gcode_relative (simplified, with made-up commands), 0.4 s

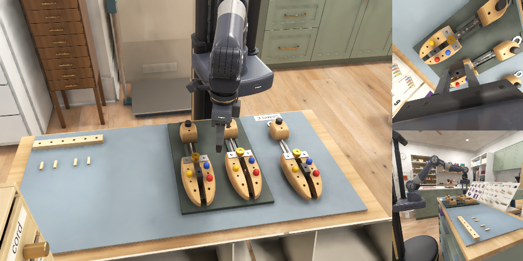R 581 -257 163, 0 0 -100, -90 43 0, 35. Base. Camera 1218 -551 766, -72 25 -64, 32 95 1

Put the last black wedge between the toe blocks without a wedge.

G91 G1 X46.9 Y54.2 Z-25.8 A0.0 B0.0 C13.0 S29.4
